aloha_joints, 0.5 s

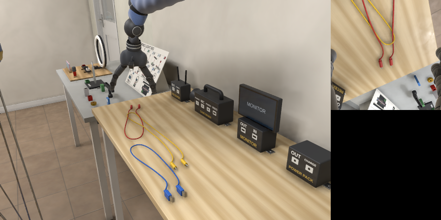R joints 69 62 -88 120 -65 -16 28, 621 -291 158, 13 22 -97, -41 90 15, 152, tips 0 -92 177, 15 90 178, -15 90 178. Torso joints 888. Base. Camera -352 -1015 558, 79 46 -40, 48 -87 -5
[1.197, 1.090, -1.539, 2.089, -1.128, -0.274, 0.483, 1.00, 0.000, -0.092, 0.177, 0.015, 0.090, 0.178, -0.015, 0.090, 0.178, 0.888, 0.000, 0.000, 0.000]

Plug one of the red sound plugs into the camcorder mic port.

[1.321, 1.000, -1.662, 2.081, -1.140, -0.301, 0.523, 1.00, 0.000, -0.092, 0.177, 0.015, 0.090, 0.178, -0.015, 0.090, 0.178, 0.889, 0.000, 0.000, 0.000]
